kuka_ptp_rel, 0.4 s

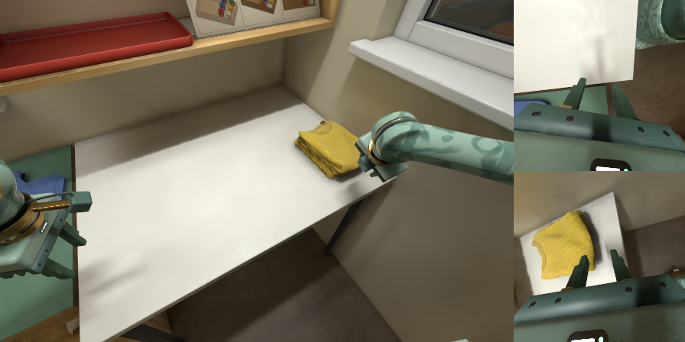R joints 72 64 -78 115 73 -98 157, 520 -370 877, 43 -29 -86, -88 -34 -32, 40. L joints 73 73 -70 134 117 -112 6, 361 299 913, -1 1 -100, -100 0 1, 48. Torso joints 285. Base. Head -9 49. Camera 165 -11 1317, 65 -10 -75, -15 -99 0

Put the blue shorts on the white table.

R: PTP_REL {A1 4.05, A2 -1.08, A3 1.69, A4 2.61, A5 12.43, A6 -3.73, A7 -9.45}
R: GRIP(42.5)
L: PTP_REL {A1 -0.01, A2 0.03, A3 0.02, A4 -0.03, A5 0.00, A6 0.03, A7 -0.08}
